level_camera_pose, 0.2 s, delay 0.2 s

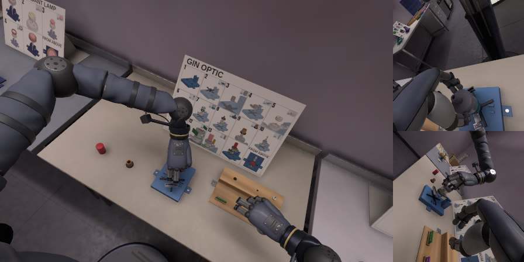R 218 615 145, -14 87 46, -74 -40 53, 24, tips 15 27 124, 24 66 126, 6 66 126, -10 40 66, -21 39 60. L -5 645 282, -1 100 0, -5 0 100, 48, tips 15 -14 124, 24 -77 126, 6 -77 125, -10 -43 56, -22 -42 51. Camera 1647, 10 82 57, 99 -12 0
R555654286486587546426460553024t500500500i500500500m500500500r500500500l500500500 L499661321499600500495500600048t500500500i500500500m500500500r500500500l500500500

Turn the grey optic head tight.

R555654286486587546426460553023i500499500m499500500l500500499 L499662321500600500436500576057t500503500i500495500m500495500r500502508l501503504
